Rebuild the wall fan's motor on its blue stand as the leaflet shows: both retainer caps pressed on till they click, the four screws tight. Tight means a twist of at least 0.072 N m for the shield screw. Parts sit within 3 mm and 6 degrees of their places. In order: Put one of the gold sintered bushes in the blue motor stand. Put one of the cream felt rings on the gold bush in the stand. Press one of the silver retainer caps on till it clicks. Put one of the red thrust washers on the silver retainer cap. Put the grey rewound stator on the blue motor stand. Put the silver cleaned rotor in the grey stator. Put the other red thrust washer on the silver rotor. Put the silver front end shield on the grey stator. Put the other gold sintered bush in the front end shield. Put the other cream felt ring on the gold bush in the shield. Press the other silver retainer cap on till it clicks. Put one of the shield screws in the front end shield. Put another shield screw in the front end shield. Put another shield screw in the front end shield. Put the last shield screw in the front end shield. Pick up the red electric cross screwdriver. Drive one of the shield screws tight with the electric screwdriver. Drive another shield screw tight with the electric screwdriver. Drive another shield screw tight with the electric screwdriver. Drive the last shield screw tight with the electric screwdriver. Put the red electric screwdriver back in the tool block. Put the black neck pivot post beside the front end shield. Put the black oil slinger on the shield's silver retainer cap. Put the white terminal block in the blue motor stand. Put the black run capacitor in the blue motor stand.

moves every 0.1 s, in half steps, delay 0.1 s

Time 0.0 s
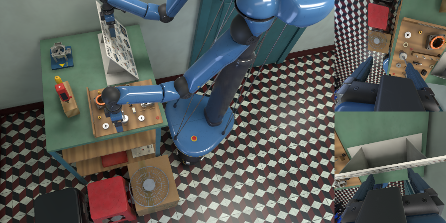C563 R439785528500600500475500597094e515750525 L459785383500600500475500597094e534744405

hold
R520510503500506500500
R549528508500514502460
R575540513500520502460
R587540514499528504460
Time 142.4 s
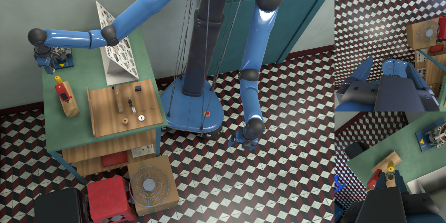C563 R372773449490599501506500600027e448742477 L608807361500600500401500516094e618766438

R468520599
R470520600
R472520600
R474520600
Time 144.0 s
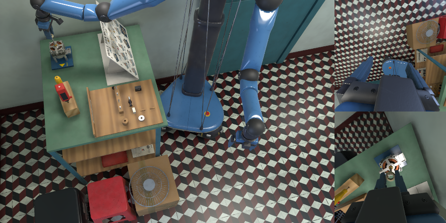C563 R354787515490599501506500600027e440737510 L608807361500600500401500516094e618766438

hold
hold
R502500500
hold
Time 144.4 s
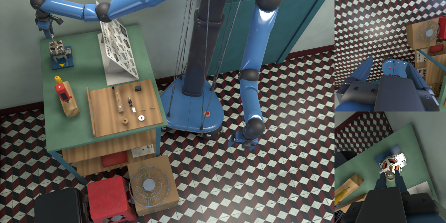C563 R354787515490599501506500600027e440737510 L608807361500600500401500516094e618766438

hold
hold
hold
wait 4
R500514502
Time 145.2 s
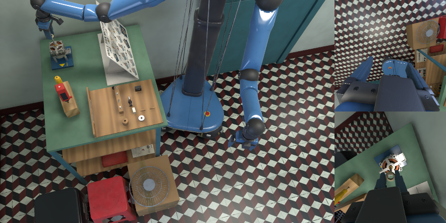C563 R354787515490599501506500600027e440737510 L608807361500600500401500516094e618766438

R500532502
R500544502498498500500
R500548502
R500550500500500500500
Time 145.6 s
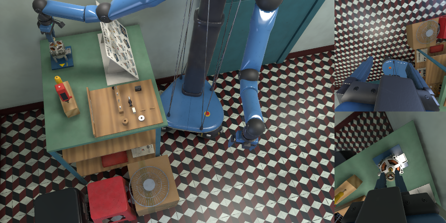C563 R354795515490599500505500600027e440738510 L608807361500600500401500516094e618766438

R500548500
R500534500
R500518500
R500510500
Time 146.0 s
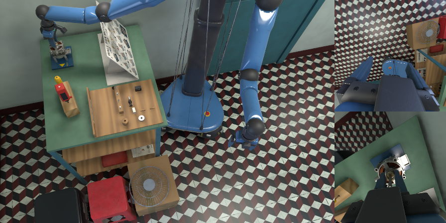C563 R354804515490599500505500600027e440737510 L608807361500600500401500516094e618766438

R500510500
R500508500
hold
hold
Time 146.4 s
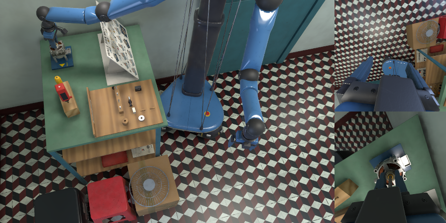C563 R354805515490599500506500600027e439737510 L608807361500600500401500516094e618766438

R500500500500500500509
hold
hold
hold
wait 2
